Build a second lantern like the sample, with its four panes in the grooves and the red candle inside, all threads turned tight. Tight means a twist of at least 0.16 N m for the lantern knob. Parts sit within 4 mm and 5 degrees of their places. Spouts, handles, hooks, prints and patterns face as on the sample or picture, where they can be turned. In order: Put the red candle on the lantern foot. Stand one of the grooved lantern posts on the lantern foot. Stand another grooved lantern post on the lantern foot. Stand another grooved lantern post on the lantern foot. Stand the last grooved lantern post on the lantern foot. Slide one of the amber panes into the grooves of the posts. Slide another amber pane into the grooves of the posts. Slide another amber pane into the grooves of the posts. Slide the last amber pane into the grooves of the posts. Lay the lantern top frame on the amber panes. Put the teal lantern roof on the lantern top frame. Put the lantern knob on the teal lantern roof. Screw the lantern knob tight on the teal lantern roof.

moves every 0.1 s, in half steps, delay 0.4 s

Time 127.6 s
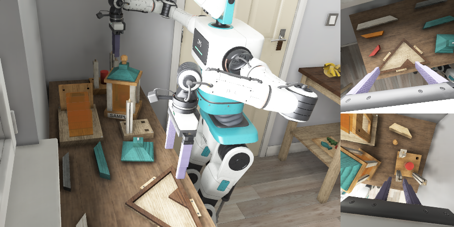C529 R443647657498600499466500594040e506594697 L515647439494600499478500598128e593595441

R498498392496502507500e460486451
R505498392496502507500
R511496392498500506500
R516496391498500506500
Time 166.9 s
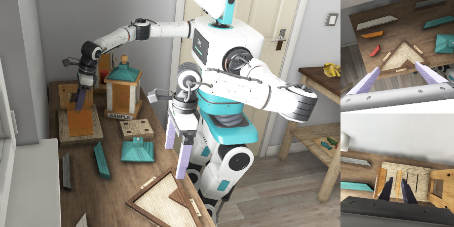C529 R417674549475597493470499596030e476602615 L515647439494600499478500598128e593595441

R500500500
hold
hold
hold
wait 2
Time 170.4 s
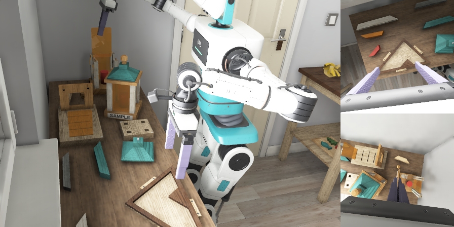C529 R427619641475597492467500594002e497584686 L515647439494600499478500598128e593595441

R501536504
R500520500
R500510500
hold
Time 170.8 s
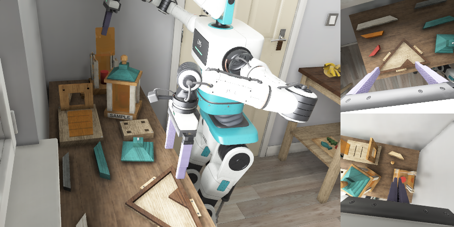C529 R428624655476597492467499594002e504588694 L515647439494600499478500598128e593595441

hold
hold
hold
R501500498
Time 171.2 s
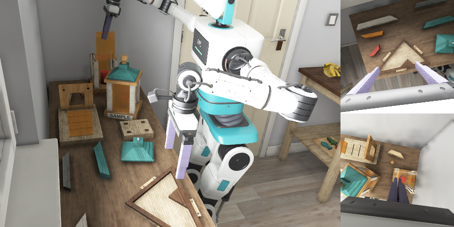C529 R428628655476597492467499594002e505590696 L515648439494600499478500598128e593595441

R501502498
R501504498
R501506498
R500508500
R500510500
R500510500
R500510500
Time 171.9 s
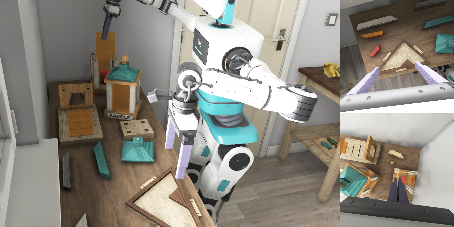C529 R428629655476597492467499594002e505590696 L515647439494600499478500598128e593595441

R500508500
hold
hold
hold
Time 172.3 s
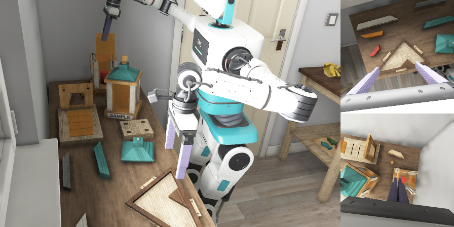C529 R428631655476597492467499594002e506590696 L515647439494600499478500598128e593595441

R500512500
R500530500
R502552501
R502566501
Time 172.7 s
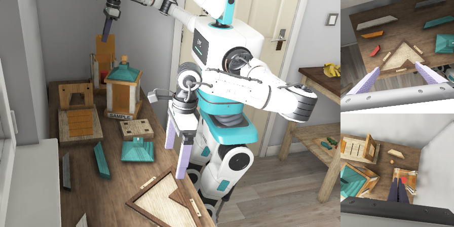C529 R428632655476597492467499594002e506591696 L515647439494600499478500598128e593595441

R500574500
R500576500497498501500
R499574502
R500572500
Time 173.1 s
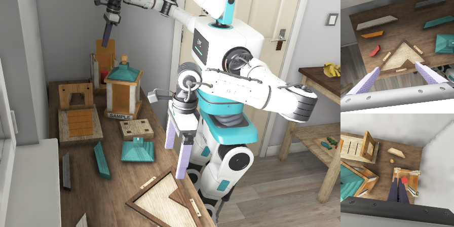C529 R428640655476597492467499594002e507593697 L515647439494600499478500598128e593595441

R500562500
R500550500
R500534500
R500522500
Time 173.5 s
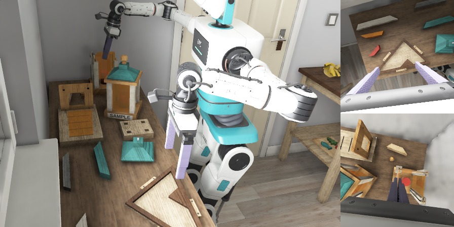C529 R428657655475596491466500594002e509598699 L515647439494600499478500598128e593595441

R500512500
hold
hold
R502502501500500500528
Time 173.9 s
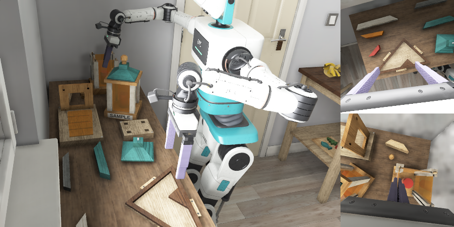C529 R428667655475596491466500594002e509601700 L515647439494600499478500598128e593595441

hold
hold
hold
hold
hold
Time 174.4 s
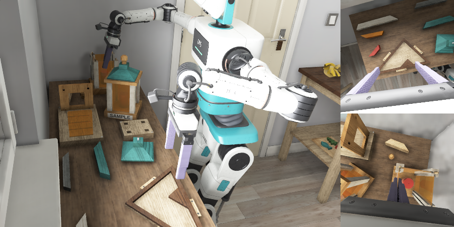C529 R428667655475596491466500594002e509601700 L515648439494600499478500598128e593595441

R498492499
R497478501e499486497
R497458501
R500440500502500501500
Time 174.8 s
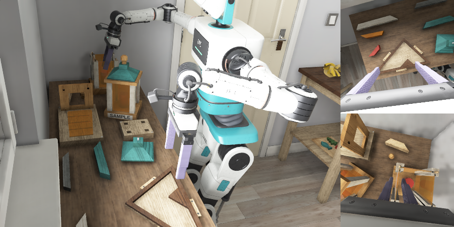C529 R428668655475596491466500594030e509601700 L515647439494600499478500598128e593595441

R500440481
R498454451500500500500
R495474422499500502500
R493490403499502504500
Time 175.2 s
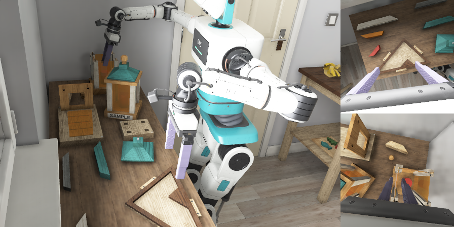C529 R428663655475596491466500594030e509599700 L515647439494600499478500598128e593595441

R491500394499502504500
R493502390499500504500
R493502390498500506500e452486448
R493504390496502505500
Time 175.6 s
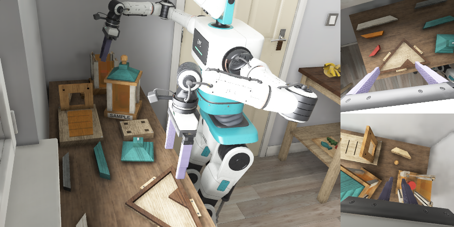C529 R427653643474596492466499594030e505596696 L515647439494600499478500598128e593595441

R493502390496502505500
R493504390499500504500
R493502390498500506500
R493502390498502506500
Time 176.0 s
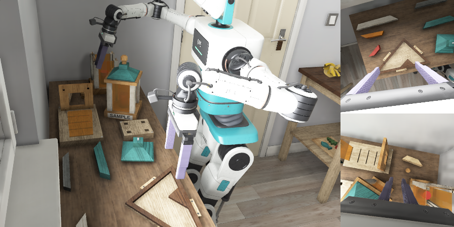C529 R426653619471595491467499594030e493594685 L515648439494600499478500598128e593595441

R492504392498502506500
R492504392498500506500e471490410
R493502390496500505500
R493500390496500505500
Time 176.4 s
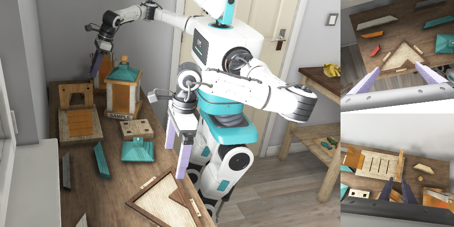C529 R424654597468594490468499595030e483593669 L515647439494600499478500598128e593595441

R493504390498502506500
R491504389498502506500
R492508392498500506500
R493516394498500506500
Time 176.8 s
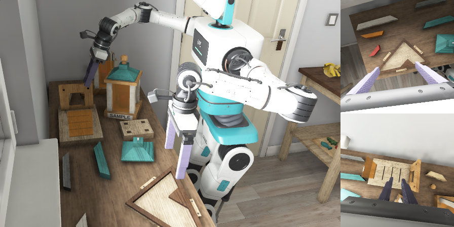C529 R422654570464593489469499595030e476592649 L515647439494600499478500598128e593595441

R493534413
R495552446499500504500
R496560475
R496556492
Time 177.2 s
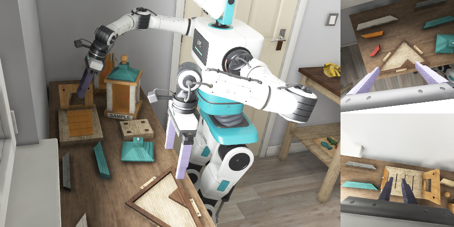C529 R421656546461591489470499595030e475593626 L515647439494600499478500598128e593595441

R501544498
R499534502
R499522502
hold
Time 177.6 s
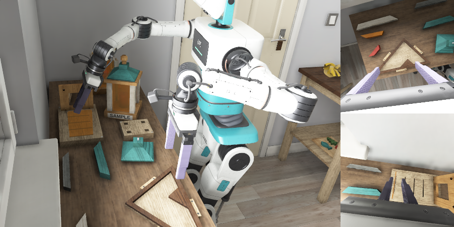C529 R420667535460591489470499596030e477599612 L515647439494600499478500598128e593595441

hold
hold
R500500500500500500470
hold
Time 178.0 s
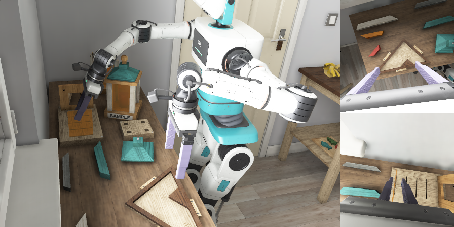C529 R420673535459591488470499596030e477603612 L515647439494600499478500598128e593595441

hold
hold
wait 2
R499492502
R499480502
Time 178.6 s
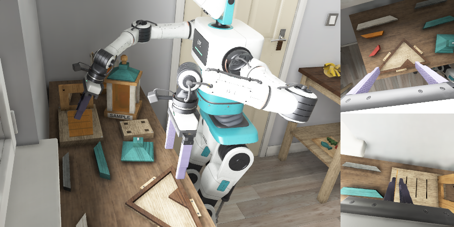C529 R420673535459591488470499596004e477603612 L515647439494600499478500598128e593595441

R499458502
R499436502500502500500
R500416506500506500500
R502402513500512500500
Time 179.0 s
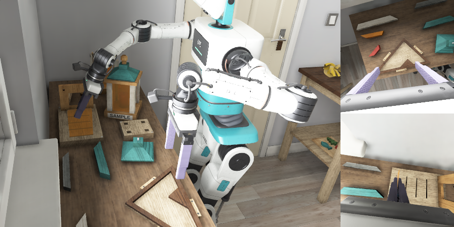C529 R420672535459591488470499596002e477603612 L515648439494600499478500598128e593595441

R502396524500520500500
R502396537500528500500
R506404553500532500500
R507414568501532498500
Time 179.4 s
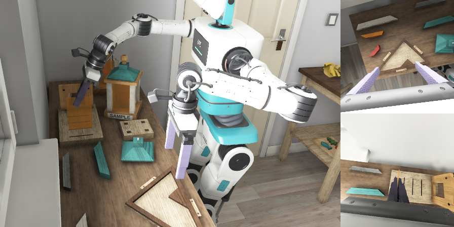C529 R420657536459591489474500596002e477596613 L515647439494600499478500598128e593595441

R508426583503532499500
R510440594500534500500
R512458603500534500500
R512472609501532498500
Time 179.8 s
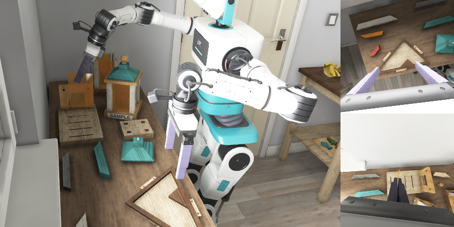C529 R421635546457590498494500600002e479584615 L515648439494600499478500598128e593595441

R511482611501532498500
R513490612503534499500
R514494615503534499500
R514494615501534498500e515490575
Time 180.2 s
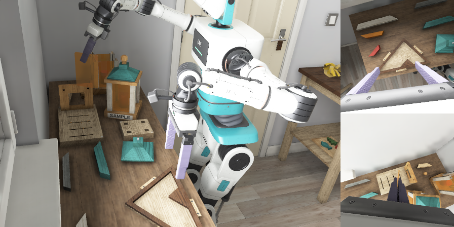C529 R423623567458590508519500598002e479577628 L515647439494600499478500598128e593595441

R512494614501534498500e526476574
R515494613501534498500e530476569
R515494613500532500500e533478566
R515492613502532501500e535484565
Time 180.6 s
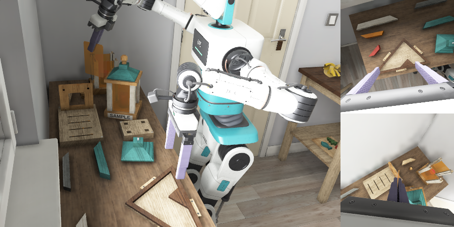C529 R426621592462590518543500590002e480575645 L515648439494600499478500598128e593595441

R515492613501534498500e537482559
R515494611501534498500e535490554
R514492610500532500500e537492553
R515492611502532501500e540492549
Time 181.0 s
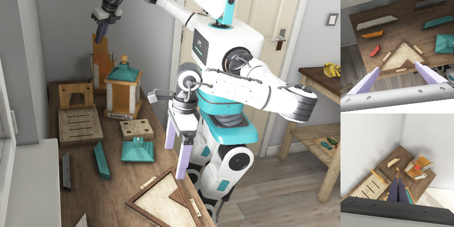C529 R429619617467591527564500577002e486570661 L515648439494600499478500598128e593595441

R517492611502534501500e535500546
R515492611501534498500
R514498610501530498500
R514508608502524501500
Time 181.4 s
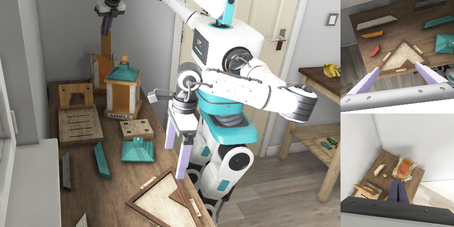C529 R432618641475591534581500559002e495568674 L515648439494600499478500598128e593595441

R510522588502516501500
R507542555
R502548526502502501500
R501540509
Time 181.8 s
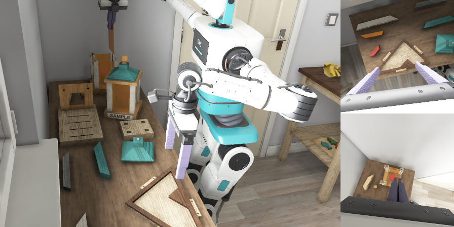C529 R436617665485591539593499538002e502570685 L515648439494600499478500598128e593595441

R500524500
R501510498
hold
hold
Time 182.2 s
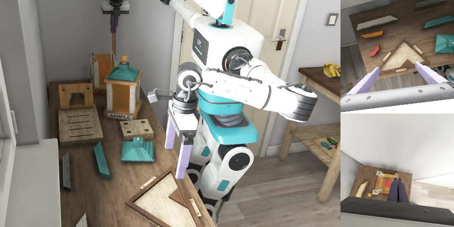C529 R437626676487591540595500533002e507576692 L515647439494600499478500598128e593595441

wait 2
R500502500
R498504499
R498506499
R498506499
R500508500
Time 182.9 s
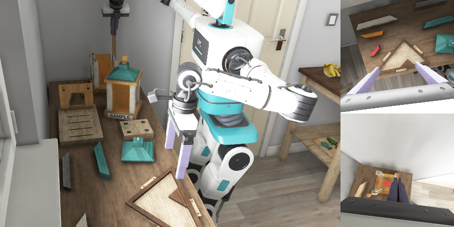C529 R437628676486591540594500533002e507578693 L515647439494600499478500598128e593595441

R500510500
R500510500
R500508500
R500506500
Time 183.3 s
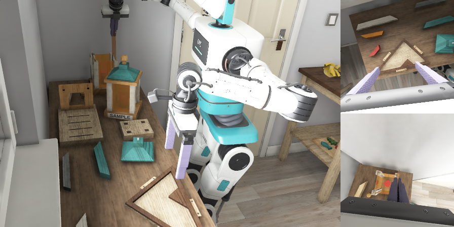C529 R437629676487591540594499533002e506578693 L515647439494600499478500598128e593595441

hold
hold
hold
R500514500e502498501
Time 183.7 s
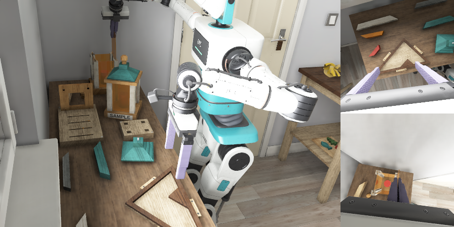C529 R437631676487591540594500533002e506579693 L515647439494600499478500598128e593595441

R500530500e501504503
R501550498e499514504
R503568499e498520506
R502576501
R500574500
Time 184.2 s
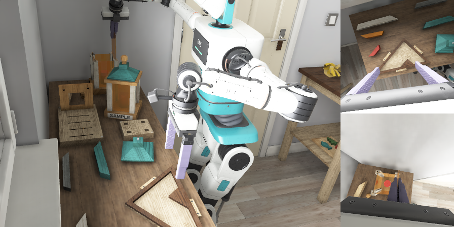C529 R437633676487591540594499533002e507579693 L515647439494600499478500598128e593595441

R501574498498500499500
R501572498
R500562500
R500550500
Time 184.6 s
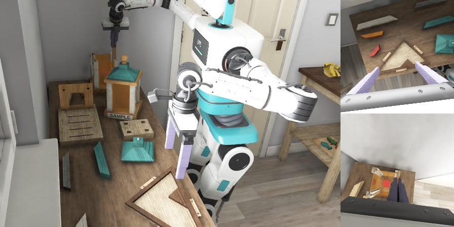C529 R437646676487590541594499533002e506583694 L515647439494600499478500598128e593595441

R501536498
R501524498e497514501
R500512500e499512502
hold
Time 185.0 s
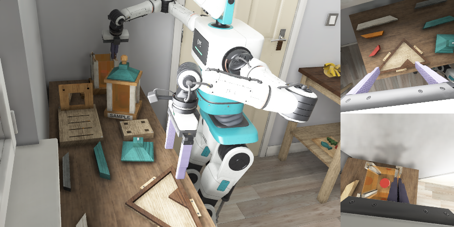C529 R437660676487591540595499533002e505588694 L515647439494600499478500598128e593595441

hold
hold
R500500500
hold
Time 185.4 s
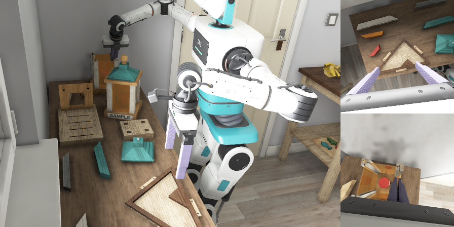C529 R437667676487591540594499533002e504590694 L515648439494600499478500598128e593595441

hold
hold
R500502500500500500540
R500502500500500500540
R500502500500500500540
R500502500500500500540
R500502500500500500540
R497500501500500500539
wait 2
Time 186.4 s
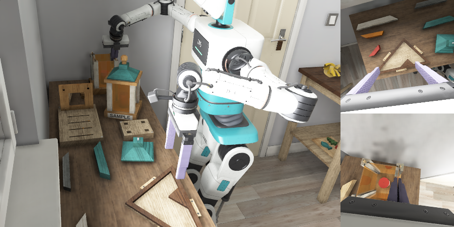C529 R437667676487591540595499533008e504590694 L515647439494600499478500598128e593595441

hold
hold
R502494501
R502482501
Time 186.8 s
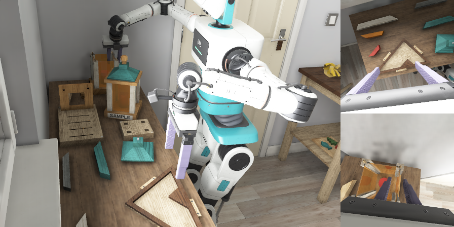C529 R437667676487591540595499533042e504590694 L515647439494600499478500598128e593595441

R500464500
R501438498501500498500
R496422488497500497500
R489426465489500496500
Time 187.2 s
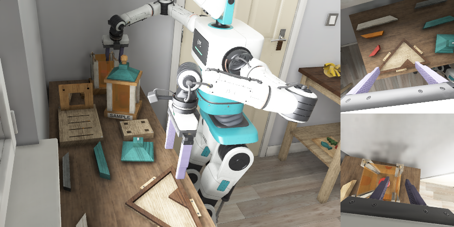C529 R437666676487591540595499533058e504590694 L515647439494600499478500598128e593595441

R480444440481502494500
R471468416472502490500
R466488402468502489500e455482451
R465500397466500489500e454490449
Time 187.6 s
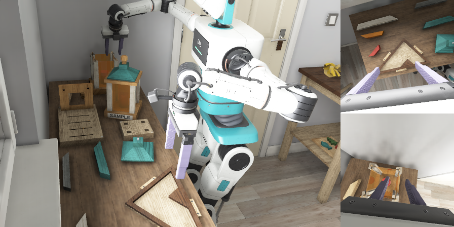C529 R437652674488592538594499533058e505587694 L515647439494600499478500598128e593595441

R466506396466500489500e458502450
R465510397463502490500e458510450
R463510397463502490500
R465510397465502490500
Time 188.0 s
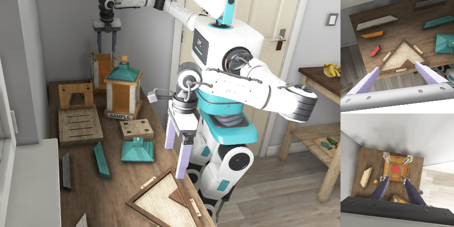C529 R430646655495598518595499532058e497583686 L515647439494600499478500598128e593595441

R467516398465500490500
R468526401465500490500
R473542411465502490500
R483562431465502490500
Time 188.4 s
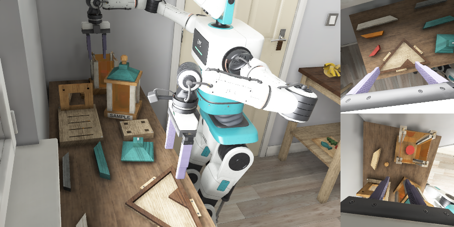C529 R424648635504600494595498531058e487584674 L515647439494600499478500598128e593595441

R494578449467502491500
R501588460469502492500
R508588463473502493500
R514584458484502497500
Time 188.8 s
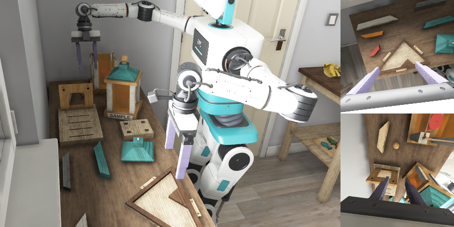C529 R417655611513593465595499531058e479592661 L515648439494600499478500598128e593595441

R515572456494500500500
R510554463
R506538475
R506526483
